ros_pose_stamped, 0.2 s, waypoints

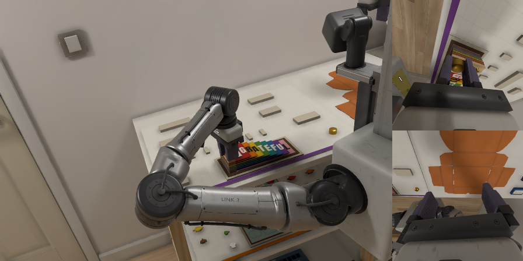R 402 -372 273, 0 0 -100, 0 -100 0, 94. L 332 292 81, 0 0 -100, 100 1 0, 24. Base. Camera -381 684 684, 78 -33 -53, -48 -86 -16
right_pose: {position: {x: 0.4022, y: -0.3723, z: 0.2726}, orientation: {x: 1.000, y: 0.000, z: 0.000, w: 0.000}}
right_gripper: {position: 0.0940}
left_pose: {position: {x: 0.3317, y: 0.2920, z: 0.0806}, orientation: {x: -0.702, y: -0.712, z: 0.000, w: 0.000}}
left_gripper: {position: 0.0243}
base: {forward: 0.0000, left: 0.0000, turn_left: 0.000}

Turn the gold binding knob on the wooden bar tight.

right_pose: {position: {x: 0.4021, y: -0.3722, z: 0.2728}, orientation: {x: 1.000, y: 0.000, z: 0.000, w: 0.000}}
left_pose: {position: {x: 0.3317, y: 0.2920, z: 0.0808}, orientation: {x: -0.851, y: -0.525, z: 0.000, w: 0.000}}
left_gripper: {position: 0.0165}
base: {forward: 0.0000, left: 0.0001, turn_left: 0.000}
